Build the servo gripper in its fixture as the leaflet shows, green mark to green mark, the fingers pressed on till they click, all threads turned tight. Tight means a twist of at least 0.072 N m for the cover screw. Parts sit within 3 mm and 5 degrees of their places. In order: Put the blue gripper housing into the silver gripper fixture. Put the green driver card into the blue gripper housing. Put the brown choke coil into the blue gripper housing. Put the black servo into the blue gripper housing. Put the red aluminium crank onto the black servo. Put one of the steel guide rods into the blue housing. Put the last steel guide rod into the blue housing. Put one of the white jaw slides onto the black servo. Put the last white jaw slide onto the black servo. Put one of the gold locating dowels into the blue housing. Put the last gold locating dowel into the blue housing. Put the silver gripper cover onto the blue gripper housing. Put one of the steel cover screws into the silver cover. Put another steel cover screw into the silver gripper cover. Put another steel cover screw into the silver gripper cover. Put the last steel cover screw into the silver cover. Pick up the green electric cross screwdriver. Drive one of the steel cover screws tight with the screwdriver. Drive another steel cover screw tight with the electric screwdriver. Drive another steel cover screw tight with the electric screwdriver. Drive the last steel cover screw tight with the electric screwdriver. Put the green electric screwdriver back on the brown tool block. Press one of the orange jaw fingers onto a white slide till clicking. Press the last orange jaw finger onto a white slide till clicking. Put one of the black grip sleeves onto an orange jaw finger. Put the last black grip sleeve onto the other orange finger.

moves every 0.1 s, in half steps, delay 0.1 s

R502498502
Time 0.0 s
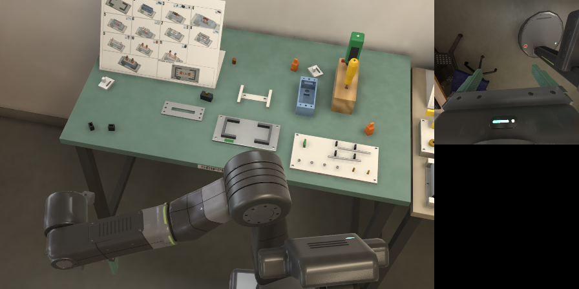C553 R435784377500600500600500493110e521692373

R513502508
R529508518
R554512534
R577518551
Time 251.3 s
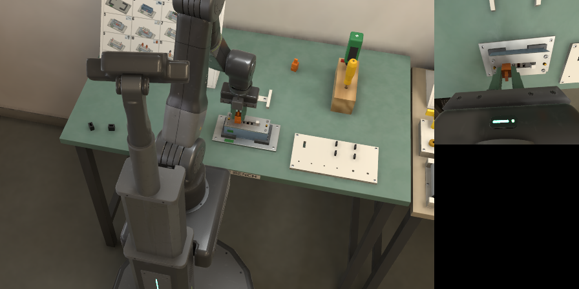C553 R523838530501600500598499480019e494696501

R500506498
R500500498
R500496498
R500492498
hold
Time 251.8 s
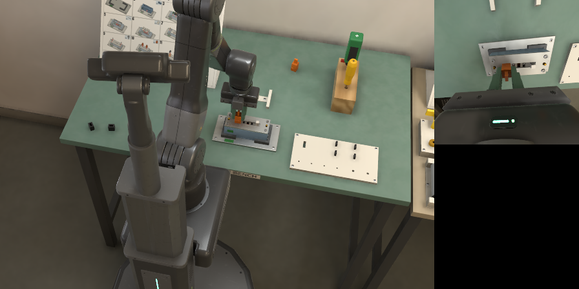C553 R523837530500600500598500480019e494696500

hold
hold
R498498500
R498502500
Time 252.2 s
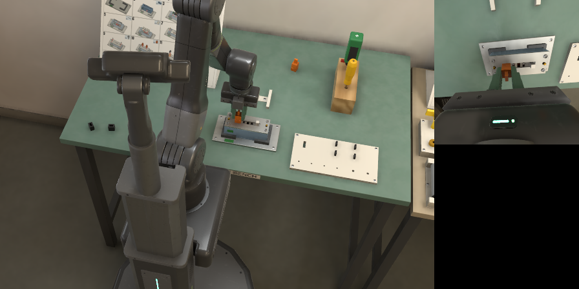C553 R523837530500600500598500480019e494696500

hold
R500500498
hold
hold
R500500498500500500510
R500500498500500500509
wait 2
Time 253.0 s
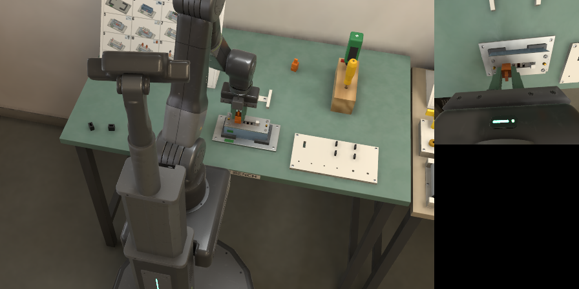C553 R523838530500600500598500480019e494696501

hold
hold
R498496500
R498486500
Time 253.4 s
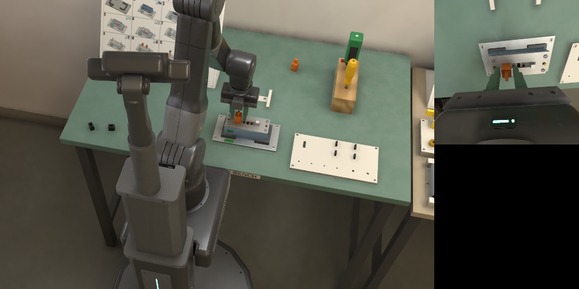C553 R523837530500600500598500480028e494696500

R500472500
R500460498
R500456498
R498464498
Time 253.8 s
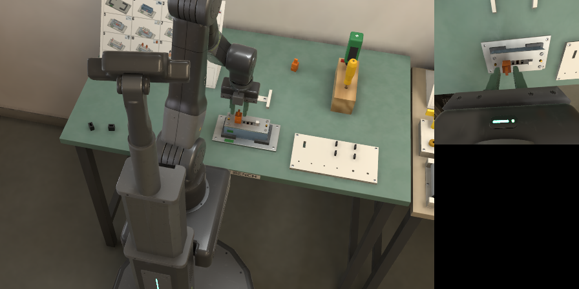C553 R523830530500600500598500480028e491693492

R498474500
R500486500
hold
hold
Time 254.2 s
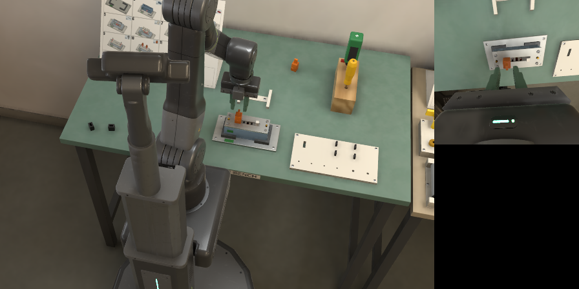C553 R523826530500600500598500480028e490692489

hold
R510502515500502500506
R523506533500504500500
R539512555500506500500
R552514573500510500500
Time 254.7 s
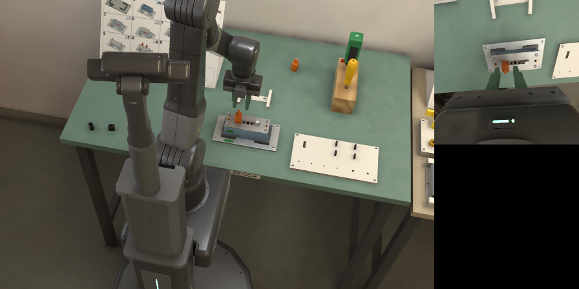C553 R526827534500600500597500478031e493694495

R560516588500512500500
R565518593500512500500
R568518595502512500500
R568516595502512498500
